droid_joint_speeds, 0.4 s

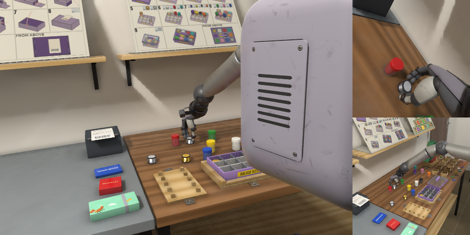R joints 99 24 31 55 -73 -21 42, 679 -234 23, 0 0 -100, 99 -12 0, 37, tips 12 15 104, 20 64 106, 6 64 105, -8 34 56. Torso joints 764. Base. Camera -136 309 367, 83 -50 -26, -53 -85 -7

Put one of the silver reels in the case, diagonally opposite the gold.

[0.00, 0.00, 0.00, 0.00, 0.00, 0.00, 0.00, 0.67, 0.000, 0.013, 0.000, 0.000, -0.017, 0.000, 0.000, -0.012, 0.000, 0.000, 0.000, 0.000, 0.000, 0.000, 0.000, 0.000]
